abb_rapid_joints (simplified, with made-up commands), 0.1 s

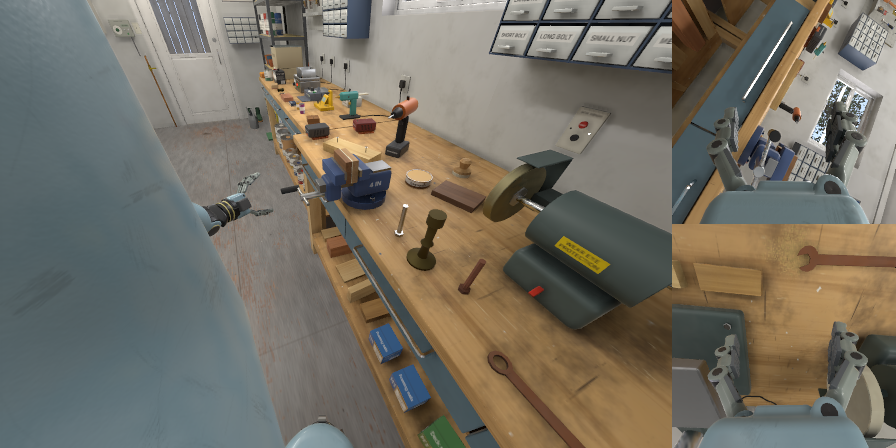R joints 29 0 85 0 -115 0, 515 -241 174, 0 0 -100, 0 100 0, 104. L joints -14 39 25 -146 -51 144, 224 769 30, 84 52 -17, -11 45 88, 104. Torso joints 736. Camera 112 73 467, 37 65 -66, 87 -50 0
T_ROB_R: MoveAbsJ [29.2,0.0,85.3,0.0,-114.6,0.0], v10, fine, tool0;
T_ROB_R: g_MoveTo 104.0;
T_ROB_L: MoveAbsJ [-14.1,39.4,25.1,-146.4,-50.9,143.9], v10, fine, tool0;
T_ROB_L: g_MoveTo 104.0;
Set_torso [736.3];

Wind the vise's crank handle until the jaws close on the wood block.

Stop;
